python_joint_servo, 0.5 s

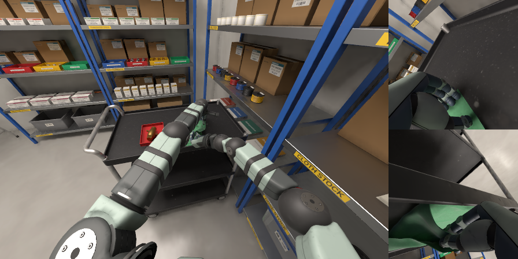R joints 88 -16 88 48 25 -10 145, 572 309 902, 72 69 -11, -59 52 -62, 0, tips 12 34 106, 19 42 105, 5 41 106, -11 38 102. L joints 102 8 -10 25 3 -39 15, 750 355 864, 3 1 -100, -91 -42 -3, 28, tips 13 -19 105, 17 -60 105, 3 -60 105, -11 -60 102. Torso joints 615. Head 32 39. Camera 129 47 1359, 66 41 -63, 52 -85 0
right.servo_j([1.535, -0.283, 1.538, 0.841, 0.442, -0.168, 2.531])
right.gripper.move(0.000)
right.move_thumb(0.012, 0.034, 0.106)
right.move_index(0.019, 0.042, 0.105)
right.move_middle(0.005, 0.041, 0.106)
right.move_ring(-0.011, 0.038, 0.102)
left.servo_j([1.779, 0.147, -0.176, 0.445, 0.052, -0.674, 0.253])
left.gripper.move(0.028)
left.move_thumb(0.013, -0.019, 0.105)
left.move_index(0.017, -0.060, 0.105)
left.move_middle(0.003, -0.060, 0.105)
left.move_ring(-0.011, -0.060, 0.102)
torso.move(0.615)
head.move(0.551, 0.680)

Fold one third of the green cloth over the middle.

right.servo_j([1.534, -0.285, 1.537, 0.835, 0.442, -0.172, 2.530])
right.move_thumb(0.015, 0.059, 0.095)
right.move_index(0.016, 0.029, 0.100)
right.move_middle(0.004, 0.033, 0.102)
right.move_ring(-0.011, 0.039, 0.102)
left.servo_j([1.770, 0.148, -0.175, 0.441, 0.051, -0.670, 0.254])
left.gripper.move(0.029)
left.move_middle(0.003, -0.059, 0.105)
